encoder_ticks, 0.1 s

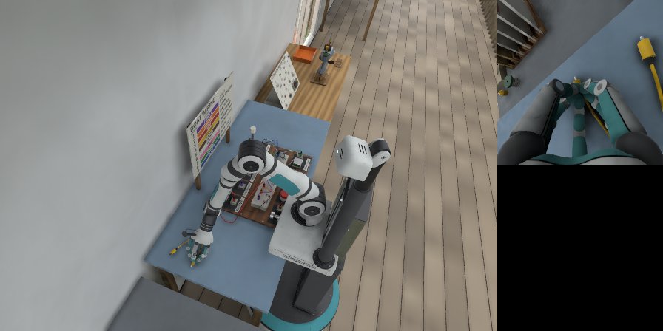R joints -18 41 121 94 42 25, 477 314 821, 5 72 -69, -5 -69 -72, 8, tips 0 -11 145, 10 -4 145, 9 9 146, -9 9 146, -10 -3 146. Torso joints 663. Base. Camera 70 810 2196, 21 -62 -76, -93 -37 4
1841,2520,3421,3119,2525,2332,8,0,-11,145,10,-4,145,9,9,146,-9,9,146,-10,-3,146,663,0,0,2048

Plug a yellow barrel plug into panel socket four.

1841,2517,3422,3117,2525,2335,0,0,-7,143,4,-2,142,2,4,142,-2,3,142,-3,-1,142,663,0,0,2048
